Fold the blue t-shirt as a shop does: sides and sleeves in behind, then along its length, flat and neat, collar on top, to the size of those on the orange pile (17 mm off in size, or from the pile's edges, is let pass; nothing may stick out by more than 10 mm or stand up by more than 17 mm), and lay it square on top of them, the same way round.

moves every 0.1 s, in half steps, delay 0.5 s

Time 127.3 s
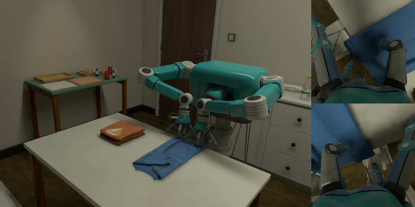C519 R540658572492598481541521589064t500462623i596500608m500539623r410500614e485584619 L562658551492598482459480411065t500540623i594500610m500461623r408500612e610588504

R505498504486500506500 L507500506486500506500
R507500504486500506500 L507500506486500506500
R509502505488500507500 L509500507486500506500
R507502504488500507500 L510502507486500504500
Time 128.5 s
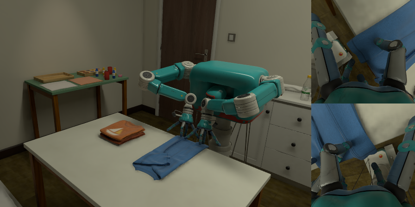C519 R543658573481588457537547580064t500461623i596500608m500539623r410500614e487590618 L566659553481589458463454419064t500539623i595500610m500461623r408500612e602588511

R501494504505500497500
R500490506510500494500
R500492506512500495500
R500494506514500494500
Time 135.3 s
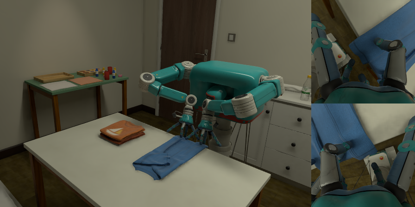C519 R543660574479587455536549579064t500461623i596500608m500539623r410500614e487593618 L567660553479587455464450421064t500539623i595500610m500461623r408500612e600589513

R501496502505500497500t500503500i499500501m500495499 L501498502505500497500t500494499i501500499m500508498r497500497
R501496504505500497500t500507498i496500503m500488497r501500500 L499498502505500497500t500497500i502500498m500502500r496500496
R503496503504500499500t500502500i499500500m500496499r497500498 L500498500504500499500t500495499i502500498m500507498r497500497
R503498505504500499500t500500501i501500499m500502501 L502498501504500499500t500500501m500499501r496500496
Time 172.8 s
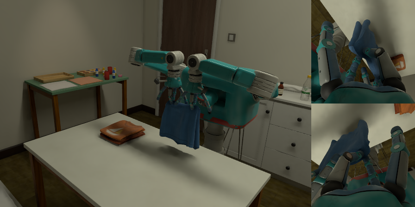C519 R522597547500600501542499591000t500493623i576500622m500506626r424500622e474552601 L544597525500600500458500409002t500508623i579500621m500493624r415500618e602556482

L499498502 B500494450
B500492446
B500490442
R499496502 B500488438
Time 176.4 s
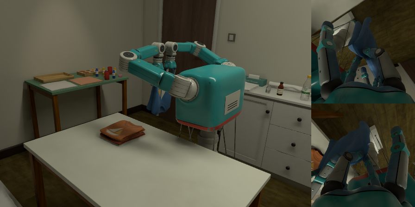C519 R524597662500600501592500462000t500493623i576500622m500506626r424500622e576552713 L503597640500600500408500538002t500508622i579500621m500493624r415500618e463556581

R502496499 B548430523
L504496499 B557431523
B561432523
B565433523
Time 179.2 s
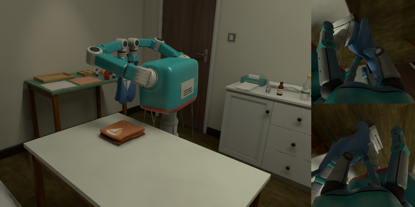C519 R457597711500600500597500477000t500493623i576500622m500506626r424500622e501552769 L440597685500600500403500524002t500508622i579500621m500493624r415500618e409556620

B497467577
L499496496500498500500 B497469583
B498474574
B499477575
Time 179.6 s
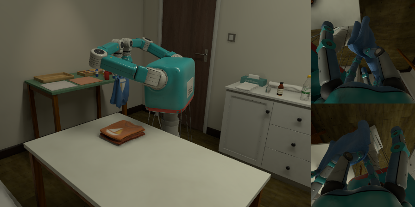C519 R447596696500600500600500498000t500493623i576500622m500506626r424500622e477552762 L437597667500600500400500502002t500508622i579500621m500493624r415500618e421556597

R498498501 B500479585
B501482589
B501485584
B502489582
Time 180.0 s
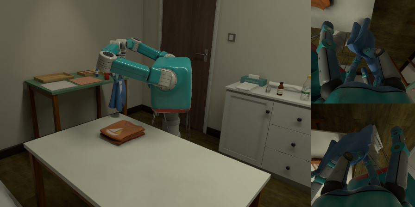C519 R441597679500600501598500520000t500493623i576500622m500506626r424500622e456552750 L437597648500600500402500479002t500508622i579500621m500493624r415500618e437556577

B503492579
B503495580
L502498499 B504497577
R502498501 B504500571
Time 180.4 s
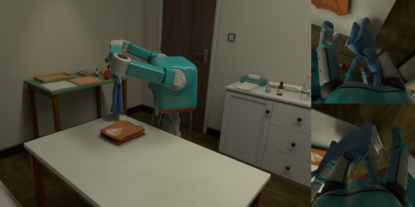C519 R438596660500600501590500543000t500493623i576500622m500506626r424500622e436552732 L441597629500600500410500457002t500508622i579500621m500493624r415500618e458556560

B504503569
L500498500 B505505565
B504508560
B503510553
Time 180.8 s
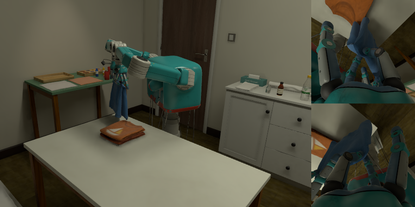C519 R439596640500600500577500563000t500493623i576500622m500506626r424500622e419552710 L450597611500600500423500436002t500508622i579500621m500493624r415500618e483556548

B503512547
B503514539
B502516533
B501518527
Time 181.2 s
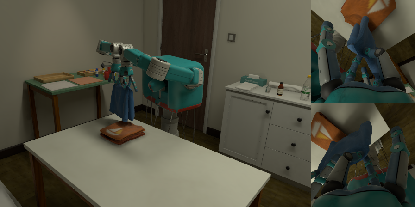C519 R443596625499600500564500576000t500493623i576500622m500506626r424500622e409552687 L458597599500600500436500423002t500508622i579500621m500493624r415500618e505556542

B500519523
B499520518
B501500491
B503501476
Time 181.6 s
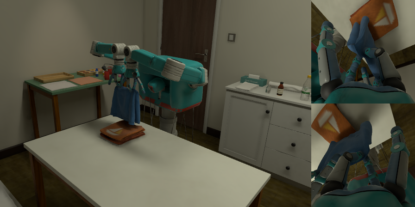C519 R448596610499600500549500587000t500493623i576500622m500506626r424500622e404552668 L468597587500600500451500413002t500508622i579500621m500493624r415500618e522556540

B502501482
hold
hold
hold
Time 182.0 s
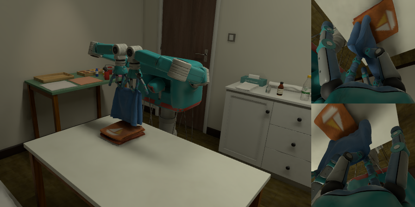C519 R450596606499600500544500590000t500493623i576500622m500506626r424500622e403552661 L472597585500600500456500410002t500508622i579500621m500493624r415500618e528556540

hold
hold
hold
hold
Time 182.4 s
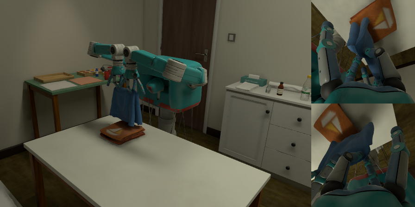C519 R447597608500600500548500588000t500493623i576500622m500506626r424500622e402552665 L468597585500600500453500412002t500508622i579500621m500493624r415500618e522556539

hold
hold
hold
hold
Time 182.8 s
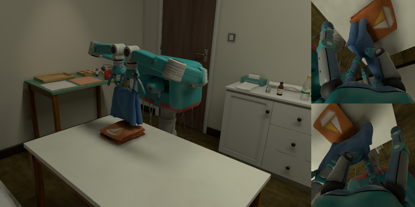C519 R447597609499600500548500588000t500494623i576500622m500506626r424500622e403552666 L468597586500600500452500412002t500508622i579500621m500493624r415500618e522556539

hold
hold
hold
hold
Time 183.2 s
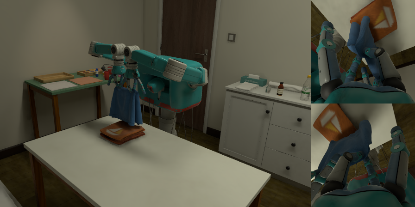C519 R447597609499600500548500588000t500494623i576500622m500506626r424500622e403552666 L468597586500600500452500412002t500508622i579500621m500493624r415500618e522556539

hold
hold
hold
hold
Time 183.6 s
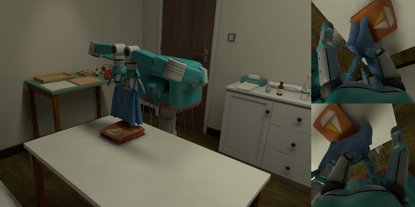C519 R447597609500600500548500588000t500494623i576500622m500506626r424500622e403552666 L468597586500600500452500412002t500508622i579500621m500493624r415500618e522556539

hold
hold
hold
hold
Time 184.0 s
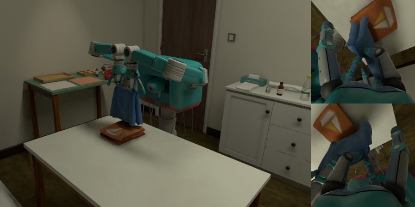C519 R447597609499600500548500588000t500494623i576500622m500506626r424500622e403552666 L468597586500600500452500412002t500508622i579500621m500493624r415500618e522556539

hold
hold
hold
hold
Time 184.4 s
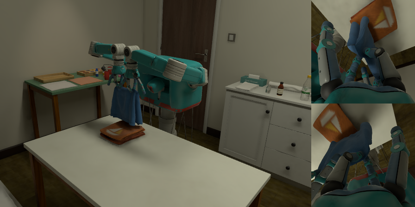C519 R447597609499600500548500588000t500494623i576500622m500506626r424500622e403552666 L468597586500600500452500412002t500508622i579500621m500493624r415500618e522556539

hold
hold
hold
hold
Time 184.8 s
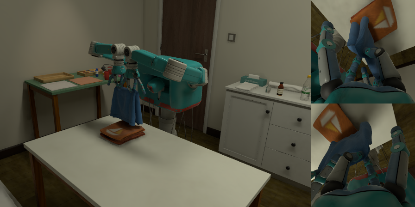C519 R447597609499600500548500588000t500494623i576500622m500506626r424500622e403552666 L468597586500600500452500412002t500508622i579500621m500493624r415500618e522556539

hold
hold
B500500498
B499500493
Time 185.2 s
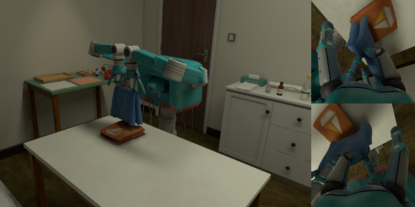C519 R447597609499600500548500588000t500494623i576500622m500506626r424500622e403552666 L468597586500600500452500412002t500508622i579500621m500493624r415500618e522556539

B499500485
B498500478
B498499471
L501496502 B497498465
R499498502 B496497460
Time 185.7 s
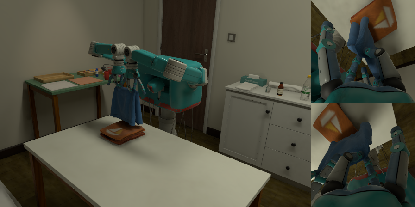C519 R447597609499600500548500588000t500494623i576500622m500506626r424500622e403552666 L468597586500600500452500412002t500508622i579500621m500493624r415500618e522556539

B496495453
L501498502 B496494448
B495492442
R499498502 L499498502 B495491435
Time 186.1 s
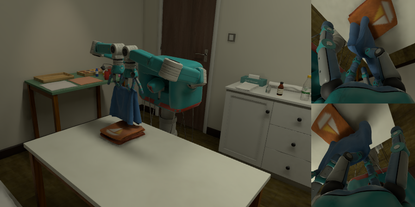C519 R445596613499600500553500585000t500494623i576500622m500506626r424500622e404552673 L465597589500600500447500415002t500508622i579500621m500493624r415500618e516556540

B495489428
B495486424
B496485418
B496482413
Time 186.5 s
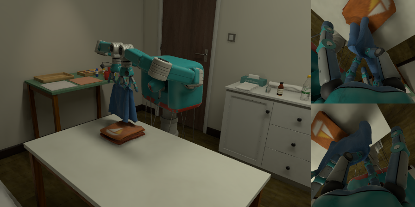C519 R442596624499600500564500577000t500494623i576500622m500506626r424500622e409552688 L458597598500600500437500422002t500508622i579500621m500493624r415500618e503556542

L499498502 B497480412
R500498500 B497478409
L499498502500502500500 B497475411
B496472413
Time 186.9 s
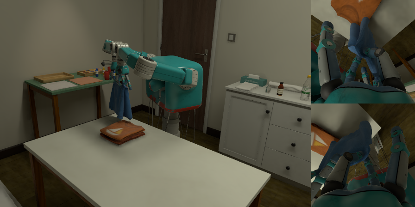C519 R440597640500600500577500564000t500494623i576500622m500506626r424500622e419552709 L451597611500600500424500435002t500508622i579500621m500493624r415500618e484556548

B496469413
B496467411
B496464414
R499498502 B495461420
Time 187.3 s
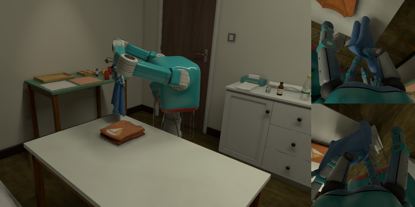C519 R440596660500600500590500544000t500494623i576500622m500506626r424500622e437552733 L444597630500600500410500456002t500508622i579500621m500493624r415500618e461556560

B495458422
Rt500515490 B495455424
B496452432
B495449441
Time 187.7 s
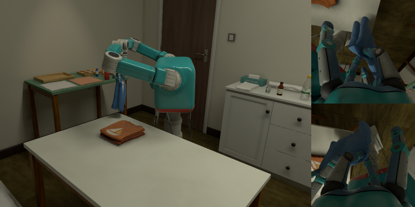C519 R445596681500600500598500519000t500494623i576500622m500506626r424500622e460552752 L440597650500600500402500481002t500508622i579500621m500493624r415500618e439556579

B495446446
B494444442
B494442445
B494440452
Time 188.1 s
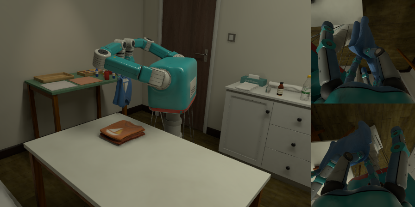C519 R453596700500600501600500494000t500494623i576500622m500506627r424500622e486552765 L442597672500600500400500506002t500508622i579500621m500493624r415500618e422556603

B495438460
B495436469
B495434481
R499498496 L499496498500498500500 B495432486
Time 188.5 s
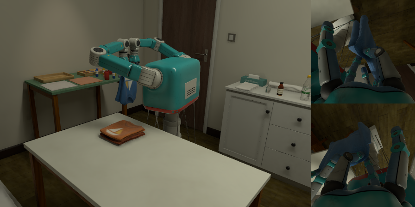C519 R462596712500600501597500476000t500494623i576500622m500506627r424500622e506552770 L445597686500600500403500524002t500508622i579500621m500493624r415500618e414556622

B494432479
B494432481
B495431481
L501498496 B493432481
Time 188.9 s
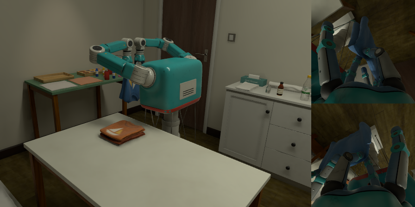C519 R470596722500600500592500461000t500494623i576500622m500506627r424500622e523552771 L450597699500600500408500539002t500508622i579500621m500493624r415500618e409556640

B486431490
B475432483
B465434478
B457435477
